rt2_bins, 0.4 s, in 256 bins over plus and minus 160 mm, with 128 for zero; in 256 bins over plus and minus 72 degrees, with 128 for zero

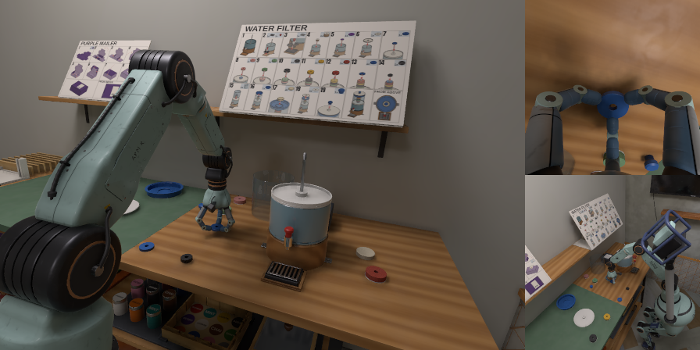R 488 33 22, -1 0 -100, 21 98 0, 37, tips 0 -26 133, 23 13 132, -23 14 132. Base. Camera -274 -387 484, 90 32 -29, 34 -94 5

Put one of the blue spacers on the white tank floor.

0 131 94 188 128 129 128 215 128 128 128 128 128 128 128 128 128 128 128 128
